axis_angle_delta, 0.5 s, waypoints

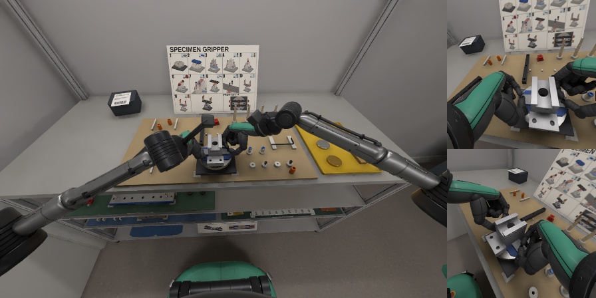R 477 -40 73, -25 39 -89, 84 55 0, 0, tips 18 37 105, 19 57 106, 7 43 72, -9 40 63, -21 39 57. L 478 49 73, 20 -41 -89, -91 -42 0, 0, tips 18 -36 105, 19 -58 106, 7 -44 72, -10 -40 65, -21 -39 58. Base. Head -3 40. Camera 147 -5 455, 67 -4 -74, -5 -100 1

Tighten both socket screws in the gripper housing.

right position: 0.0 0.0 -0.2; rotation: -0.02 0.00 -1.00 32.6; thumb: 0.3 2.3 -1.5; index: 0.4 -2.0 -1.4; middle: 0.0 0.0 -0.6; ring: 0.0 0.0 -0.5; little: 0.0 0.0 -0.4
left position: 0.0 -0.1 -0.2; rotation: 0.00 0.02 -1.00 33.1; thumb: 0.1 -0.7 -0.2; index: 0.1 0.6 -0.2; middle: 0.0 0.0 -0.2; ring: 0.0 -0.1 -0.2; little: 0.0 0.0 -0.1
base: 0.0 0.0 0.0
head: 0.1 -0.7
